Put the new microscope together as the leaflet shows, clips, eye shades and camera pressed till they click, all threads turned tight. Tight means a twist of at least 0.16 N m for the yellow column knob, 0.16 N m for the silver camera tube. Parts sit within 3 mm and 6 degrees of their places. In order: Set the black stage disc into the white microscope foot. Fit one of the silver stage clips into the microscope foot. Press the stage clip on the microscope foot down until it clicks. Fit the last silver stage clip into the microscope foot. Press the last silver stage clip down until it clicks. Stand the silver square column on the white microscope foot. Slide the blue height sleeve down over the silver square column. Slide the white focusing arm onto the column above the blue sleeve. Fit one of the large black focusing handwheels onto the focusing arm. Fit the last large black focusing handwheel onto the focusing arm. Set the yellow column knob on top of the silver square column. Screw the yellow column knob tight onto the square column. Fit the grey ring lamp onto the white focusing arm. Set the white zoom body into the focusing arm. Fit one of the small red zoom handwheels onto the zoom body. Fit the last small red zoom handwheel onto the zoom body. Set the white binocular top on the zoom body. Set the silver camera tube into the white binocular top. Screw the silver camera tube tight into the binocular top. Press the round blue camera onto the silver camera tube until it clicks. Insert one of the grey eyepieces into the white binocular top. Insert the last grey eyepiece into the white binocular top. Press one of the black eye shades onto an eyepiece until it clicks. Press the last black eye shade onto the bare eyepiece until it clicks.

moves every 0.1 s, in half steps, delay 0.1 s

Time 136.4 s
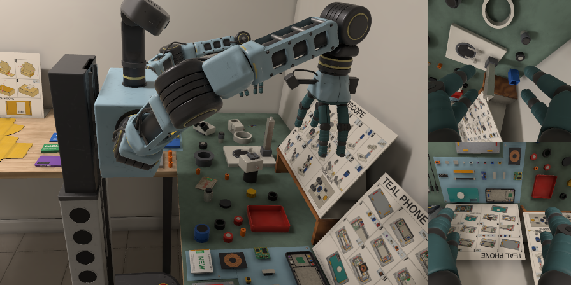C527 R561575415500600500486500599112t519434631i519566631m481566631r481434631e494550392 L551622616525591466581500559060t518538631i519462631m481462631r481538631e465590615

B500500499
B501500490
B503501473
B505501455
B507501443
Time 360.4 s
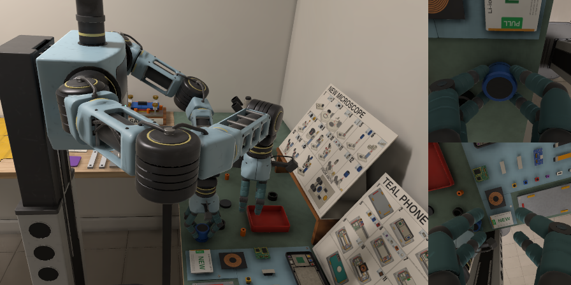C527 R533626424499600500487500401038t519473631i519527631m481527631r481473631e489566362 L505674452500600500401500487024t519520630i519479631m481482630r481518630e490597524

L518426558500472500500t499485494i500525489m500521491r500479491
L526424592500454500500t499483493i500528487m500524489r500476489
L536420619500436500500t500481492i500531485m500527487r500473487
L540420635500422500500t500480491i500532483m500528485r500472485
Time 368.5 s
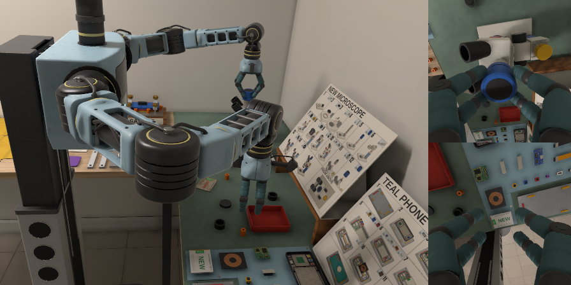C527 R533626424499600500487500401038t519473631i519527631m481527631r481473631e489566362 L543609573503600499600497496030t519523629i519476630m481479630r481521630e467569587

Lt499503501i500497501m500495501r500505501
Lt500501501
hold
L497498500
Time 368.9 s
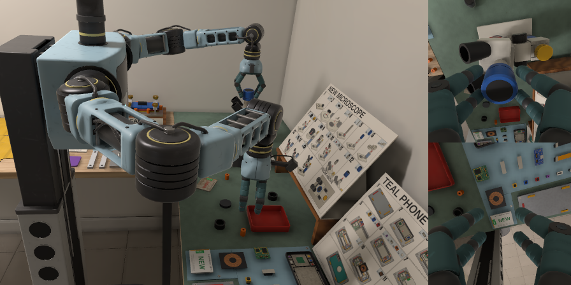C527 R533626424499600500487500401038t519473631i519527631m481527631r481473631e489566362 L543609573503600499600497497040t518528631i519472631m481472631r481528631e467569587

hold
hold
L496476499
L494454500
L496440513500498500500
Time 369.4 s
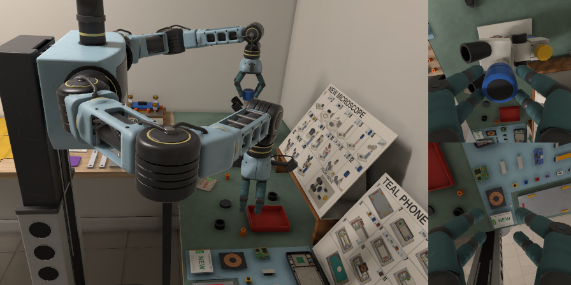C527 R533626425499600500487500401038t519473631i519527631m481527631r481473631e489566362 L543608573503600499600497497040t519528631i519472631m481472631r481528631e467569587

L498442530
L502466565500494500500
L505494596500490500500
L500526623501486501500
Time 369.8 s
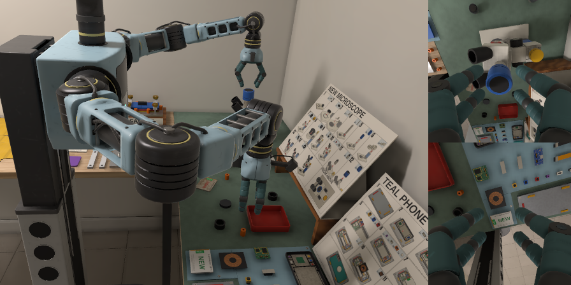C527 R533626424499600500487500401038t519473631i519527631m481527631r481473631e489566362 L543600579503600499600497498040t519528631i519472631m481472631r481528631e468566587

L492550634501482501500
L475574628501478501500
L459592616501476501500
L443608599501476501500
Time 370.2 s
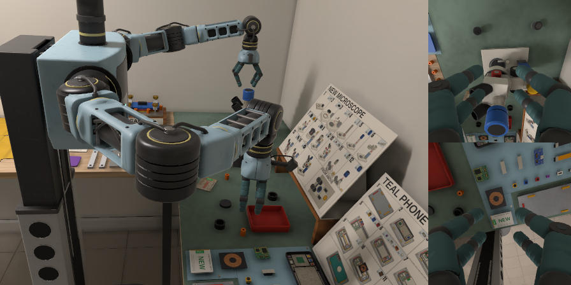C527 R533626425499600500487500401038t519473631i519527631m481527631r481473631e489566362 L542608599502600498600498508040t519528631i519472631m481472631r481528631e466567588

L433616586503476500500
L426620573503474500500
L423622564501474501500
L422624560501476501500
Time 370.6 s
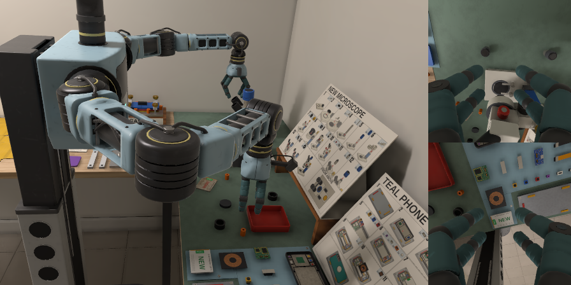C527 R533626425499600500487500401038t519473631i519527631m481527631r481473631e489566362 L531627613501600499598499522040t519528631i519472631m481472631r481528631e458572592

L423622559501478501500
L426616556501480501500
L432604550500484500500
L443588542500488500500
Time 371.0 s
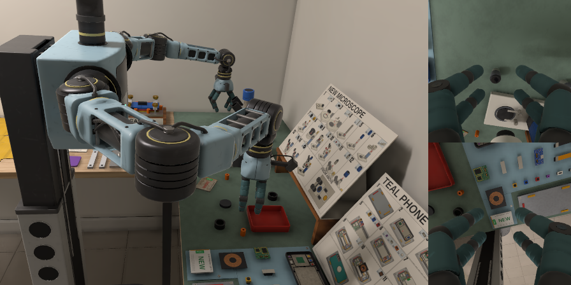C527 R533626425499600500487500401038t519473631i519527631m481527631r481473631e489566362 L520647622500600499594500534040t519528631i519472631m481472631r481528631e449577595

L453568532500492500500
L470544521
hold
hold
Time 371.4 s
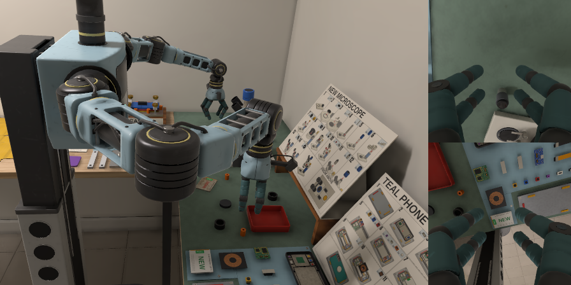C527 R533626425499600500487500401038t519473631i519527631m481527631r481473631e489566362 L513658627500600499592501538040t519528631i519472631m481472631r481528631e447580596

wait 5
L500498497
hold
hold
hold
B501501499
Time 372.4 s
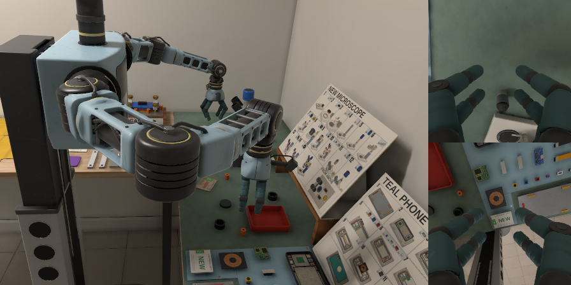C527 R533626425499600500487500401038t519473631i519527631m481527631r481473631e489566362 L513658628500600499592500538040t519528631i519472631m481472631r481528631e447580595

B507505490
B519513473
B531521455
B540527443
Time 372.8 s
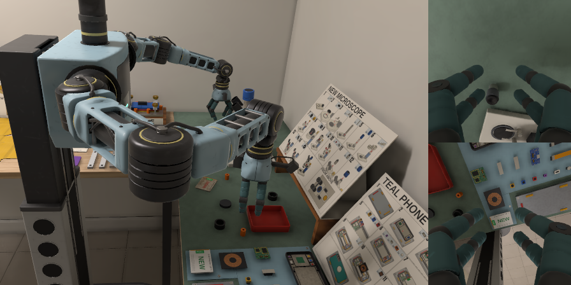C527 R534626422500600501482500402038t519473631i519527631m481527631r481473631e488566363 L524657626501600500594500533040t519528631i519472631m481472631r481528631e454581597

B544529438
B542528441
B535523451
B523516468
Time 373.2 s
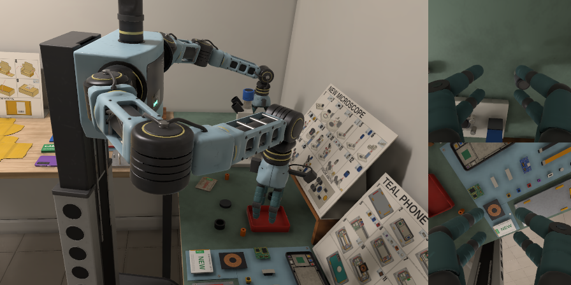C527 R543626418499600500465500406038t519473631i519527631m481527631r481473631e485566366 L568659620499600499599501517040t519528631i519472631m481472631r481528631e492581602

B509507486
hold
hold
hold
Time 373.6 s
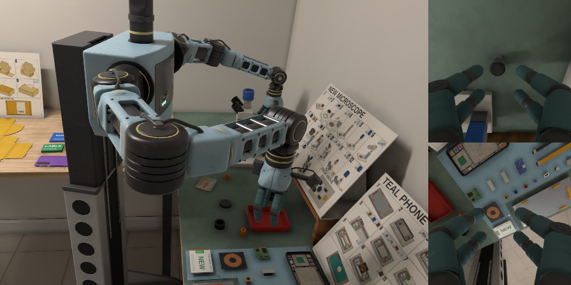C527 R542626415500600500461500408038t519473631i519527631m481527631r481473631e483566366 L576658616500600500599500513040t519528631i519472631m481472631r481528631e504580603

hold
hold
hold
hold
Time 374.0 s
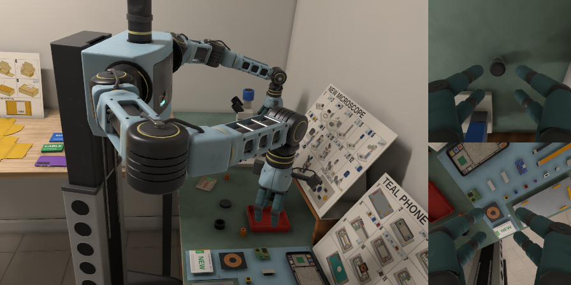C527 R543626415499600500461500408038t519473631i519527631m481527631r481473631e484566367 L577658616499600499599501513040t519528631i519472631m481472631r481528631e504581602

L494494497501500499500
hold
hold
hold
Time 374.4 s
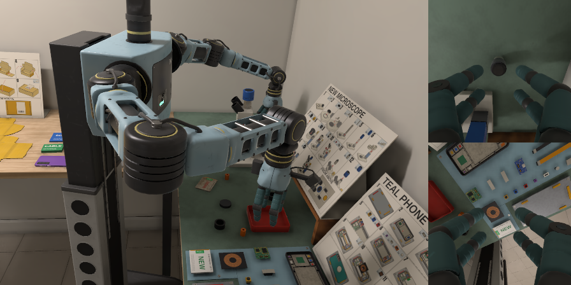C527 R543626415499600500461500408038t519473631i519527631m481527631r481473631e484566367 L576658616500600500599500513040t519528631i519472631m481472631r481528631e504580603

hold
L496500499t500499500i500501500m500501500
L494518500t500497499i500505499m500504499r500496499
L492538500t500489497i500517496m500517496r500484496
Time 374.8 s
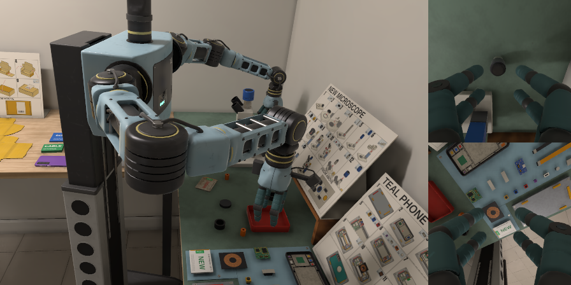C527 R543626415499600500461500408038t519473631i519527631m481527631r481473631e484566367 L576658616500600500599500513039t519527631i519472631m481472631r481528631e504580603

L494552500t500496499i500506499m500505499r500495499
L494554500t500489497i500517495m500517495r500483496
L497546500t500503502i500494502m500495502r500505502
L496538499t500504502m500494502
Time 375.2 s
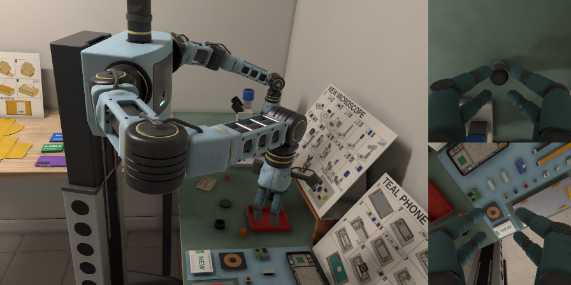C527 R543626415499600500461500408038t519473631i519527631m481527631r481473631e484566367 L576666616500600500599500513017t519518629i519485628m481484628r481516628e505583601

L497528500r500509503
L497522497
L499514499
hold
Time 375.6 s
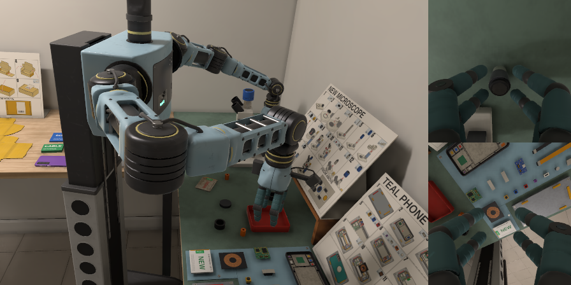C527 R543626415499600500461500408038t519473631i519527631m481527631r481473631e484566367 L576671616500600500599500513031t519524631i519477631m481477631r481523631e507586599

hold
L497498500
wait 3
Lt500495500i500505500m500504500r500495500
hold
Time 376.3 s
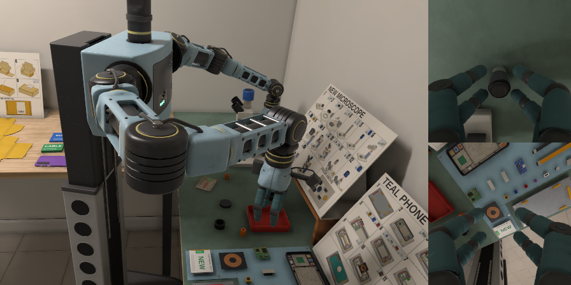C527 R543626415499600500461500408038t519473631i519527631m481527631r481473631e484566367 L576672617500600500599500513032t519524631i519476631m481476631r481524631e507586599

Lt500495500i500505500m500504500r500495500
Lt500495500i500505500m500504500r500495500
Lt500495500i500505500m500504500r500495500
Lt500495500i500505500m500504500r500495500
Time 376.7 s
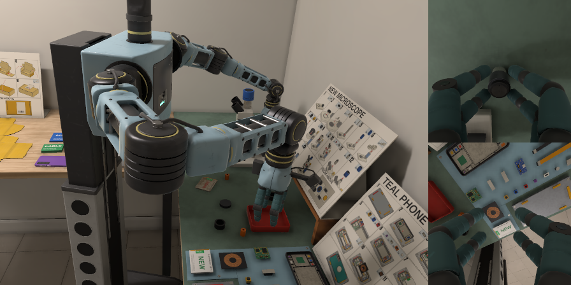C527 R543626415499600500461500408038t519473631i519527631m481527631r481473631e484566367 L576672617500600500599500513019t519518631i519482631m481481631r481518631e507586599

Lt500495500i500505500m500504500r500495500
Lt500495500i500505500m500504500r500495500
Lt500495500i500505500m500504500r500495500
Lt500495500i500505500m500504500r500495500
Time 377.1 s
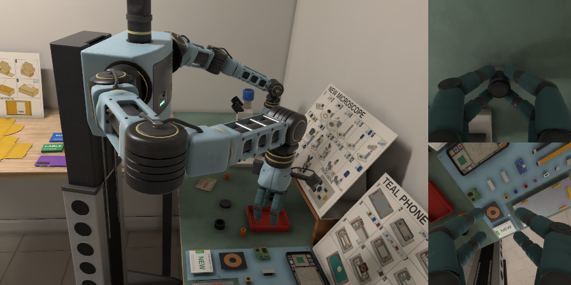C527 R543626415499600500461500408038t519473631i519527631m481527631r481473631e484566367 L576672617500600500599500513008t519511631i519488631m481485631r481512631e507586599

Lt500495500i500505500m500504500r500495500
Lt500495500i500501500m500504500r500499500
Lm500502501
Lt500496498i500507497m500505498r500493497
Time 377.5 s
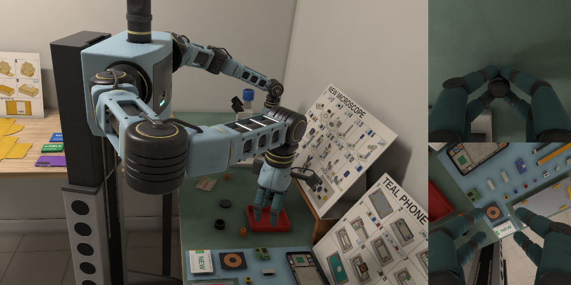C527 R543626415499600500461500408038t519473631i519527631m481527631r481473631e484566367 L576672616500600500599500513001t519507632i519490632m481488631r481510632e507586599

Lt500493496i500514494m500511495r500487494
Lt500490494i500518491m500516492r500482491
Lr500484492
Li500516492
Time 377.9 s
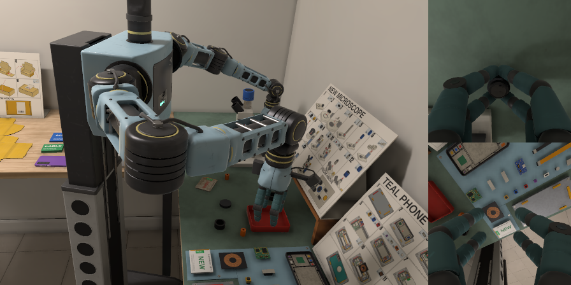C527 R543626415499600500461500408038t519473631i519527631m481527631r481473631e484566367 L576672617500600500599500513000t519504630i519493631m481491630r481506630e507586599

hold
Lt499495498i500511495m500509496r500490496
hold
hold
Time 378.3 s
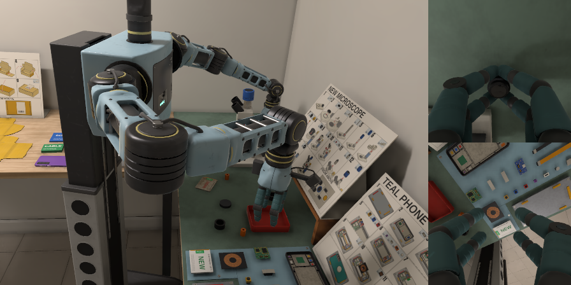C527 R543626415499600500461500408038t519473631i519527631m481527631r481473631e484566367 L576672617500600500599500513000t519504630i519493630m481491630r481506630e507586599

L497474497
L499450493
L504426479499502499500
L510414459496506496500t499494497i500512495m500510496r500489495
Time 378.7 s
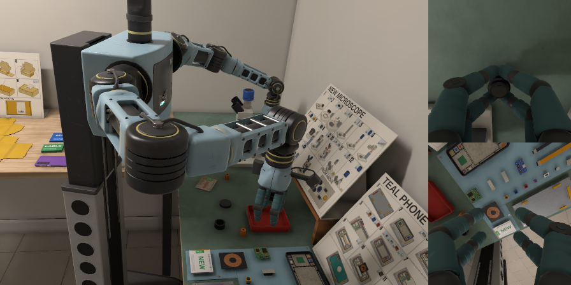C527 R543626415499600500461500408038t519473631i519527631m481527631r481473631e484566367 L576668616500600500599500513000t519505630i519493630m481491630r481506631e506585600

L518402432493512493500t499493497i500514494m500511495r500487494
L523394410490518490500t499491496i500515493m500513494r500486493
L528386394489522489500i500516492m500514493r500485492
L529382387486524486500
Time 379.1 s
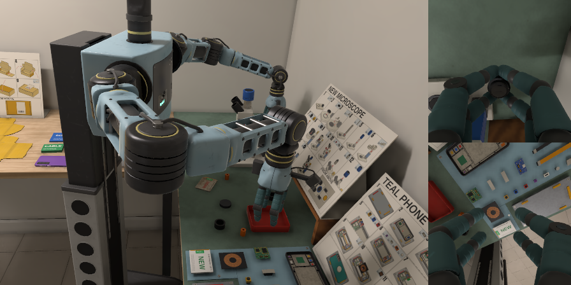C527 R543626415499600500461500408038t519473631i519527631m481527631r481473631e484566367 L579653606504600497600496506000t519505630i519493631m481491630r481506630e503579604

L524384381486526483500
L518390376485528481500
L505402366486530480500
L490414358486532480500
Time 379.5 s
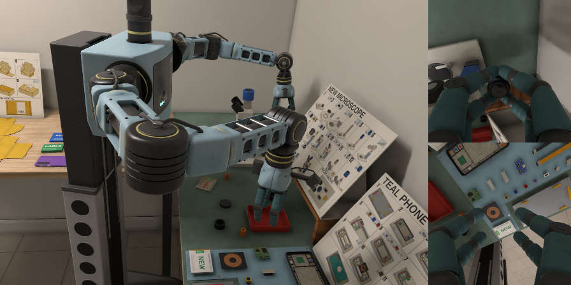C527 R543626415499600500461500408038t519473631i519527631m481527631r481473631e484566367 L584635587513599489599486493000t519504630i519493631m481491630r481506630e501575605

L474430351486534477500
L462444347485534476500
L450456344486534474500
L443464345486534474500
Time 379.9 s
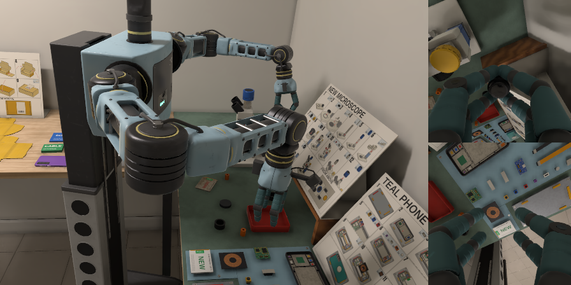C527 R543626415499600500461500408038t519473631i519527631m481527631r481473631e484566367 L581624564522595480593473476000t519504630i519493631m481491630r481506630e499573607

L439470344488534473500
L439470344488532473500e509496497
L438472342489532472500e520504489
L438472342489530472500e533508482
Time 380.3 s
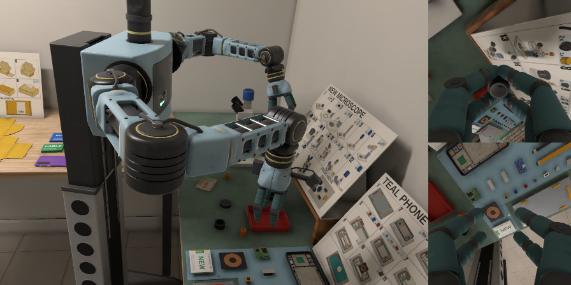C527 R543626415499600500461500408038t519473631i519527631m481527631r481473631e484566367 L573619539532590470583458463000t519504630i519493631m481491630r481506630e498573607

L438472342492528472500
L439472344492526472500
L439472344493524473500
L439472347493522476500
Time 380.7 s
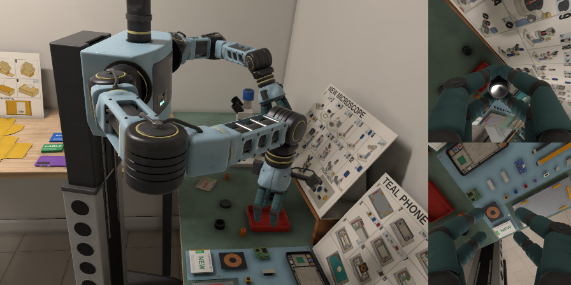C527 R543626415499600500461500408038t519473631i519527631m481527631r481473631e484566367 L564614514541583462569445453000t519504630i519493631m481491630r481505630e505575603

L440472354495520477500t499494497i500511495m500509496r500490496
L445474367496516482500e583522413
L454476388496512484500
L464482412497508489500
